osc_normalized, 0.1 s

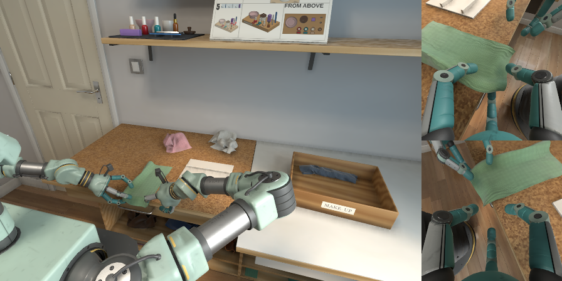R 468 -50 34, 28 69 -67, 68 -64 -37, 55, tips 0 -36 146, 31 18 146, -31 18 146. L 483 93 16, 35 -73 -59, -66 -64 41, 58, tips 0 37 146, 32 -19 146, -32 -18 146. Base. Camera -141 -421 666, 85 22 -47, 25 -97 1

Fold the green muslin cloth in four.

[0.000, 0.000, 0.000, 0.000, 0.000, 0.000, 0.23, 0.000, 0.000, 0.000, 0.000, 0.000, 0.000, 0.000, 0.000, 0.000, -0.008, -0.002, 0.008, -0.002, 0.000, 0.014, 0.30, 0.000, -0.009, -0.002, -0.007, 0.002, -0.002, 0.000, 0.000, 0.000, 0.000, 0.000, 0.000]
